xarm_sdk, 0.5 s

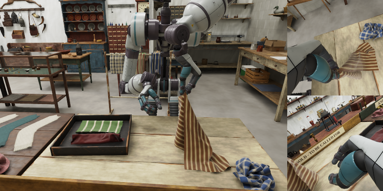R 548 -38 960, 60 60 -52, 71 -71 0, 29, tips 22 34 153, 30 83 154, 6 84 154. L 655 94 1101, 13 -31 -94, 36 -87 33, 0, tips 22 -55 153, 29 -70 157, 6 -58 154. Base. Camera 1499 11 1402, -93 -11 -36, -11 99 -2
right.set_servo_cartesian([548.1, -38.0, 959.7, -179.7, -58.7, 44.7])
right.set_gripper_position(208)
right.move_thumb(21.7, 33.9, 152.7)
right.move_index(29.8, 83.0, 154.2)
right.move_middle(5.8, 83.7, 154.2)
left.set_servo_cartesian([655.5, 93.6, 1100.6, 160.5, -0.3, 22.4])
left.set_gripper_position(0)
left.move_thumb(21.9, -54.6, 153.2)
left.move_index(29.0, -70.4, 156.6)
left.move_middle(6.1, -58.5, 154.1)
base.move(0.0, 0.0, 0.0)

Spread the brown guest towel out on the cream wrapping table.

right.set_servo_cartesian([533.6, -17.1, 948.8, -180.1, -59.6, 28.3])
right.set_gripper_position(226)
right.move_thumb(20.9, 31.8, 153.5)
right.move_index(29.7, 84.1, 154.9)
right.move_middle(5.8, 84.7, 154.2)
left.set_servo_cartesian([660.9, 55.5, 1102.3, 160.9, 0.1, 22.0])
left.move_thumb(23.8, -77.7, 143.4)
left.move_index(29.0, -46.9, 147.7)
left.move_middle(6.5, -52.8, 150.5)
base.move(0.0, -0.1, 0.0)
